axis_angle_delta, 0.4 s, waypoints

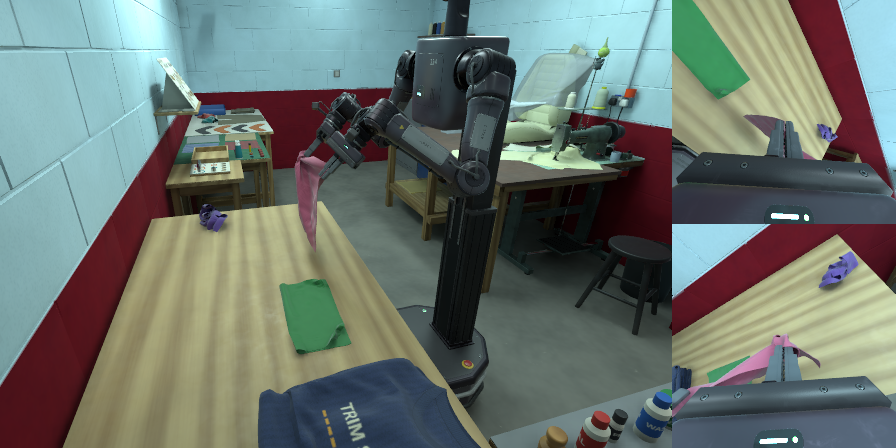R 518 -109 1134, 70 9 -71, -21 -92 -33, 2. L 518 117 1127, 67 -12 -74, 54 -61 58, 2. Base. Camera 788 1158 1463, -26 -87 -42, -96 28 0

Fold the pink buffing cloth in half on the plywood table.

right position: -0.3 0.0 0.0; rotation: -0.46 -0.63 0.63 0.6; gripper: 0.2
left position: -0.3 0.0 0.0; rotation: -0.62 0.48 0.63 0.5; gripper: 0.1
base: 0.0 0.0 0.0
